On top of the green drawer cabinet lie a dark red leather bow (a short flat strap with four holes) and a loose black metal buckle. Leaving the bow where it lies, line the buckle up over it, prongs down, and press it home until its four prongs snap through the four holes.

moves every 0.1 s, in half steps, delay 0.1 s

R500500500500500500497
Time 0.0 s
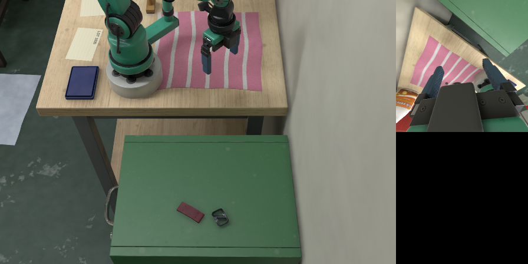C556 R509687424500600500428500430076

R499506484498502498500
R496518460495504497492
R495528436493508493500
R495536413490510490487
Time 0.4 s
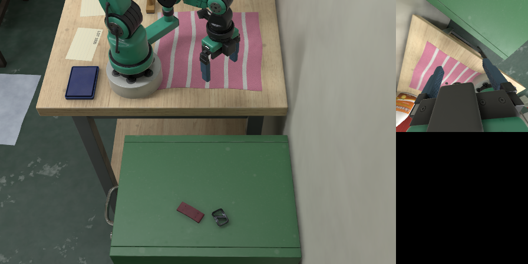C556 R509690416503600497426500433068

R493540404490510490500
R492544402488512490495
R494546401486512491500
R494546401486512493494
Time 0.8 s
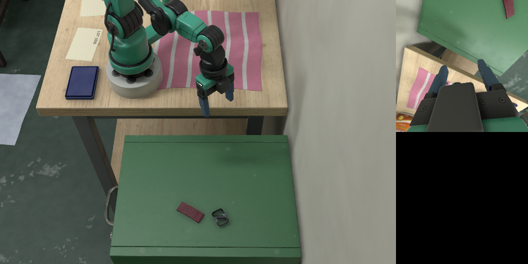C556 R507698398509599489421501438058

R494548401486512493500
R495548405486510493495
R497550407488510492500
R497554407486512491500
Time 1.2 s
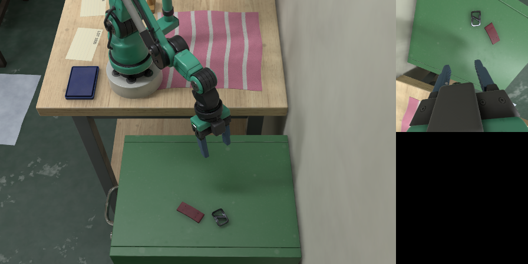C556 R506710374514597478416500446047

R498560409486512491500
R501564414486512493500
R504560430489508496500
R505550452493504497500
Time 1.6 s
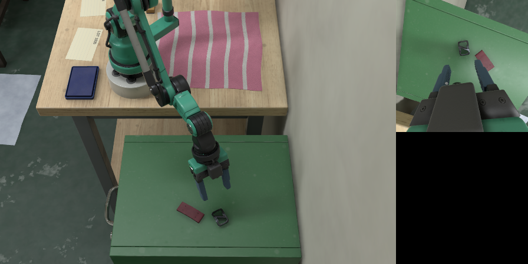C556 R506724356517593468412500453047

R504540469
R503524485
R503512493
hold
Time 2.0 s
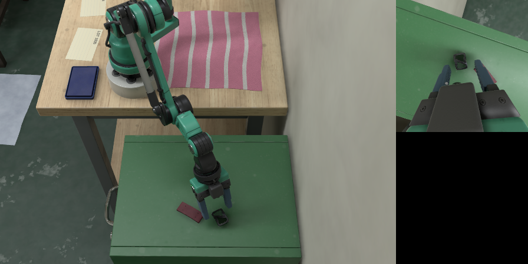C556 R506730351517593467411500454047

hold
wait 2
R504514501500500500491
R506526501
R505526497
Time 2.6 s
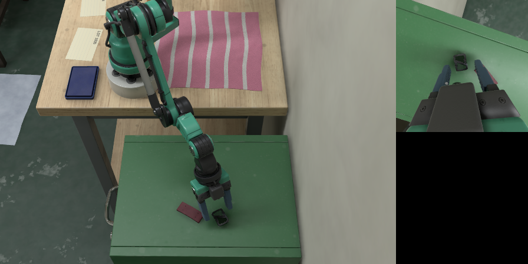C556 R507732351517593467411500454045

R505522497
R504514497
R502506498
hold
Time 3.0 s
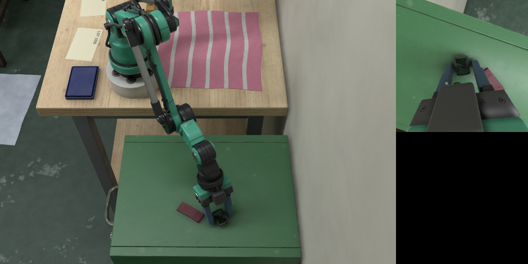C556 R508736351517593467411500454038

hold
R500500500500500500462
hold
hold
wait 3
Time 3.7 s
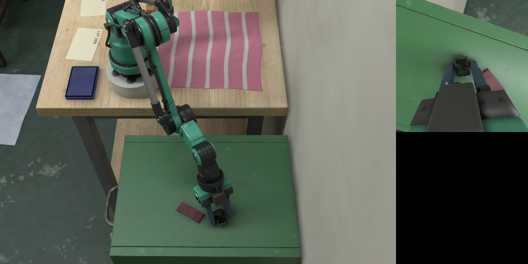C556 R508736351517593467411500454027

hold
hold
R496484501500488500500
R487468505500474500500
R463466510502462500500
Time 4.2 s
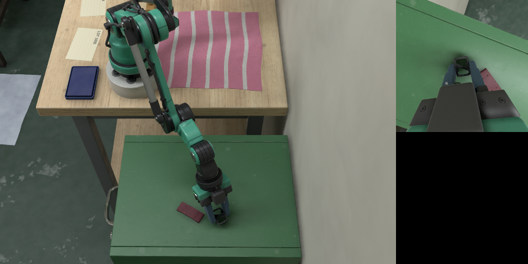C556 R507733351520593468416500445027

R441472512502452498500
R437486513500452498500
R446504513500460500500
R463516508500472500500
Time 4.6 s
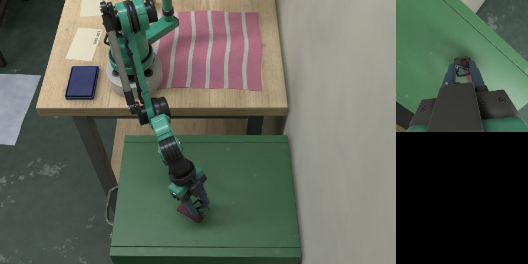C556 R496729354530592476436501423027

R476520505500480500500
R488518502
R496512501
R500506500
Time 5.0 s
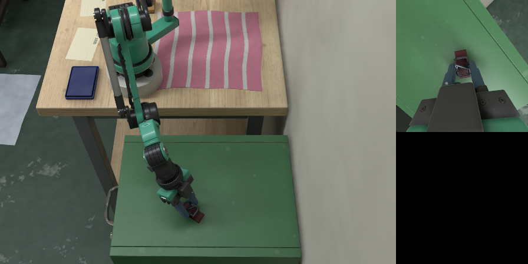C556 R491733355533592480446501416027

hold
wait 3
R500502500
R502506500
R502506500
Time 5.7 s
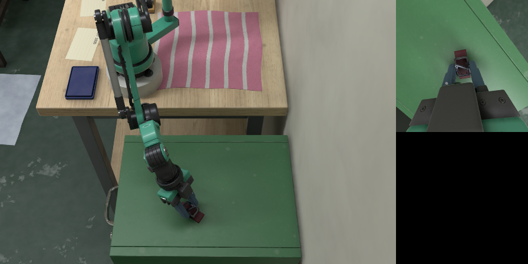C556 R491734355533592480446501416027

R500506500
R500506500
R500506500
hold
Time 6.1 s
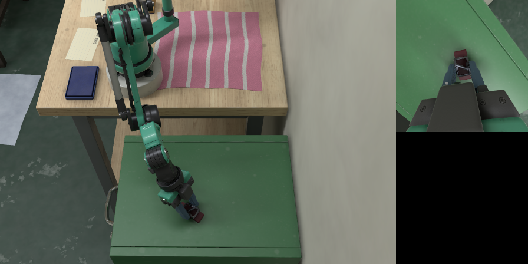C556 R491735355533592480446501416027

hold
hold
R500504500
R500508500
R500510500
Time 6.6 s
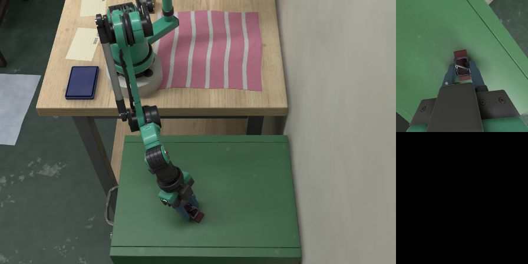C556 R491736355533592480446501416027

R500510500
R500510500
R500508500
R500504500
R500500500
R500496500
